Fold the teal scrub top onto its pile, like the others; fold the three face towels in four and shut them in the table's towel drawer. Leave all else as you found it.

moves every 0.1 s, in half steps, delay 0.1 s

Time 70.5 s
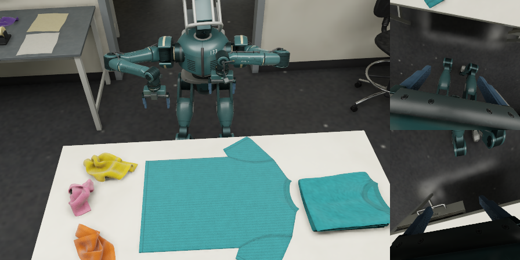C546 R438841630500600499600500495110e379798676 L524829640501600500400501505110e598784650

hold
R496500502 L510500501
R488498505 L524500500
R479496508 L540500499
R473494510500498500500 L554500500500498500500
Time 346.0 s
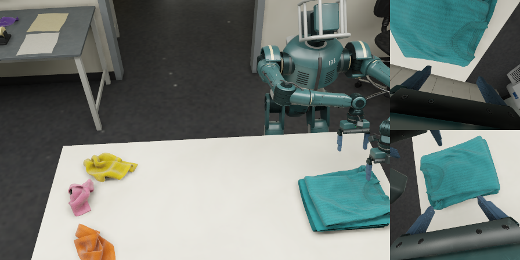C546 R660820527501590457400498493102e585766560 L679821488502593462600501507108e723776568

R473502506504496500497 L511504517504496502497
R461504509504496500500e458490499 L516504523504492502500
R453504510506494502500e454494498 L518504529504492502494
R443506512506492502500e440496501 L523506538506490502500
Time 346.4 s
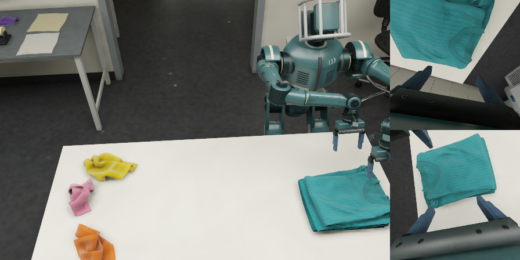C546 R654821529502591459400498491099e580765559 L681822491502593464599502511102e726776569

R435508515508492503495e434506503 L527508542508488503497
R422508518510492503500e423504508 L528508548508486503500
R416508521512490503496 L532506553508486503496
R412508521512488503500 L534508557510486503500
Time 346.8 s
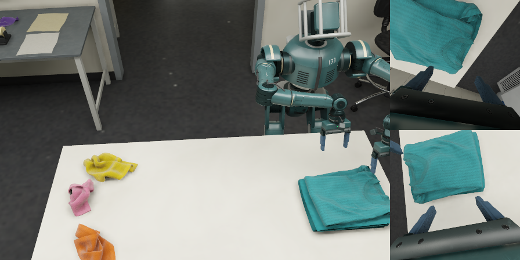C546 R640822532503594465401497484091e566765560 L687823501503595469598503520095e734776573

R414508521512488503497 L534508557510486503496
R412508521510490503500 L534508555510484503500
R412508521510490503497 L534508555510484503497
R412508521512490503500 L534508557510484505500
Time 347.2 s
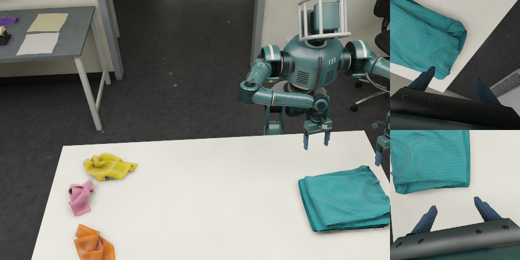C546 R621824536504596472403497476084e547767565 L694825513504597476595504531087e742777579

R414508521512488503497 L534510557510486505496
R414508521512488505500 L534510555510486503500
R412508521512490505496 L534508555510484503496
R412508521512490503500e435506555 L534506557510484503500
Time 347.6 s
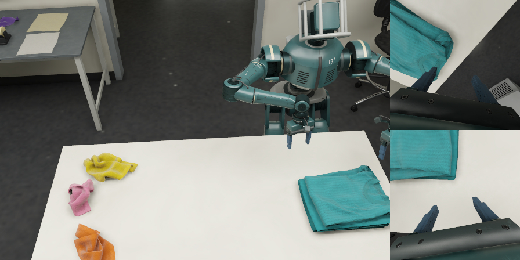C546 R603825541504598480406497467078e531770574 L701827525504598482591504541080e750778587

R412508521510490503497e439506559 L534508557510486503497
R412508521510488503500e443508562 L534508557510486503500
R412508521512488503497 L534508555510484505496
R412506519512490503500 L532508555510484505500
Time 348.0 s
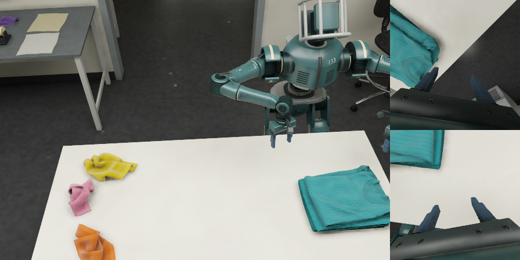C546 R584827545503599488409498459071e518772586 L708828536503599489586503552073e757779596

R414508521510490505500 L534508555510486503497
R420508518508490503500 L530506551508486503500
R428506518508490503496 L526506546508488503500
R439504515508492503500 L523506540506490502500
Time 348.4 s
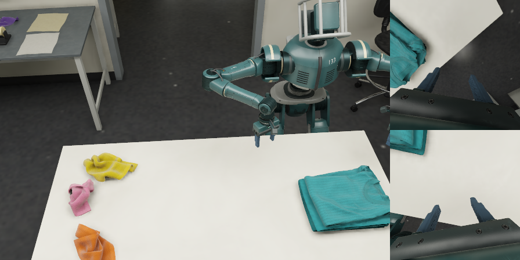C546 R567829549502600495412499453068e509775599 L715830548501600495579502561069e762780606

R447504512508494503500 L521506534506492502497
R457504509506496502500 L516504527506492500500
R467504507504496502500 L512504521504494500500
R480502504 L507502511
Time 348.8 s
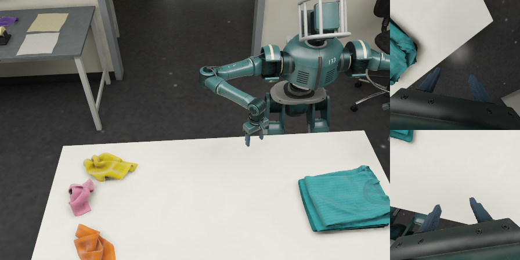C546 R556830552501600500414500449067e505777607 L719831554500600499576500565066e765780613

L504500504
hold
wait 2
B500499500
B500498500
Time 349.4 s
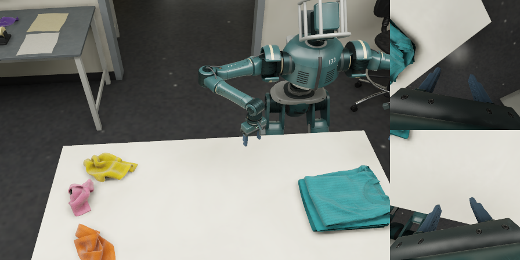C546 R555830552500600500415500448067e505777609 L719831555500600500575500566066e766780614

B500496500
B499495500
B499493500
B499492500
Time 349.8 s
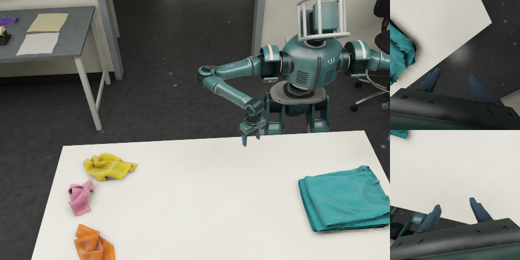C546 R553830552500600500414500448067e503777609 L718831555500600500575500566066e764780614

B500490500
B499489500
B499487500
B499486500
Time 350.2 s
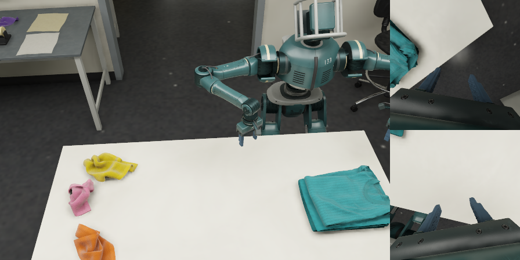C546 R549830552500600500414500448067e499777609 L714831556500600500575500566066e760780615

B499484500
B498483500
B498482500
B498480500
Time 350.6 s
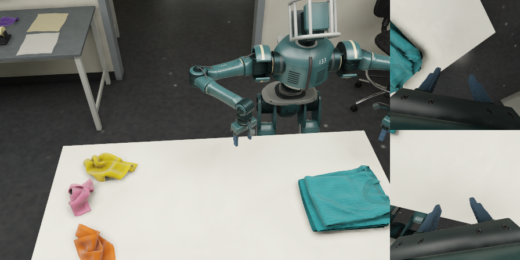C546 R543830552500600500414500448067e493777609 L707831556500600500575500566066e754780615

B499479500
B498477500
B498476500
B498475500
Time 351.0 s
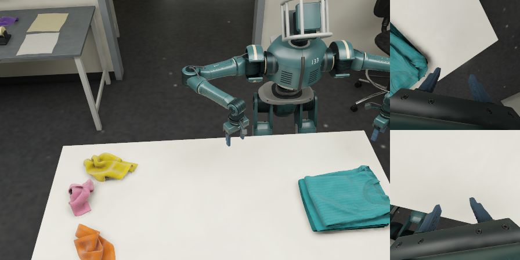C546 R534830553500600500414500448067e484777610 L699831556500600500575500566066e745780616

B498474499
B498472499
B498471500
B497470500
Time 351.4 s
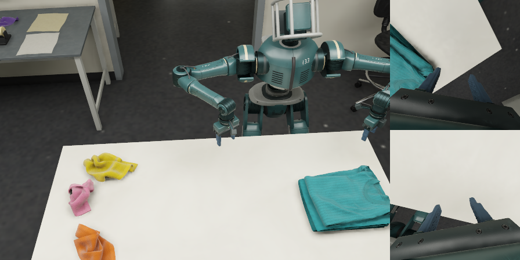C546 R523830554500600500414500448067e473777611 L687831557500600500575500566066e734780616

B497469500
B497468500
B498467500
B497466500
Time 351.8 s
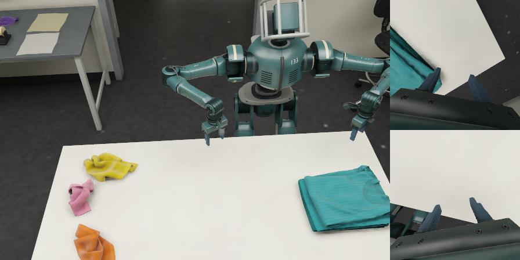C546 R510830555500600500414500448067e460777611 L674831558500600500575500566066e721780617

B497465500
B497464500
B497464500
B497463500
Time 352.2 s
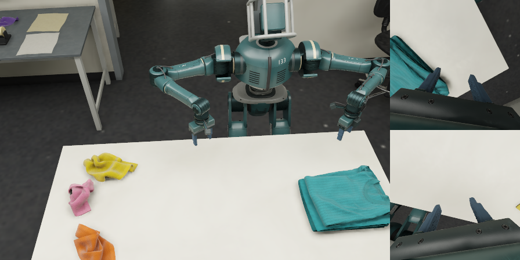C546 R495830555500600500414500448067e445777612 L660831559500600499575500566066e706780618

B497462500
B497461499
B497461499
B496460500
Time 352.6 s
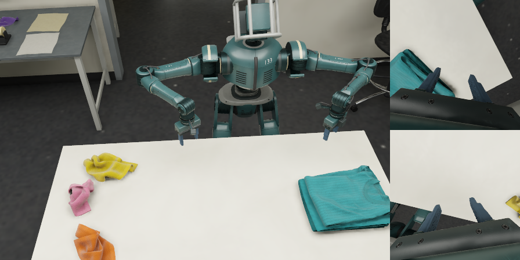C546 R479830556500600500414500448067e429777613 L644831559500600500575500566066e690780618

B496459500
B497459500
B497459500
B497458500
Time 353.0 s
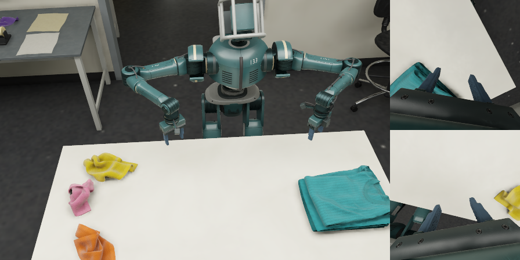C546 R462830558500600500414500448067e412777614 L626831560500600499575500566066e673780619

B496458500
B496458500
B496458500
B497457500
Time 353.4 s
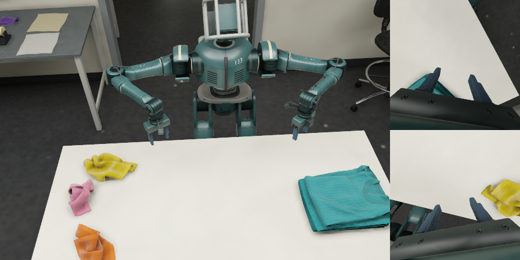C546 R444830559500600500414500448067e394777615 L609831561500600500575500566066e655780620

B497457499
B497457499
B496457500
B496458500
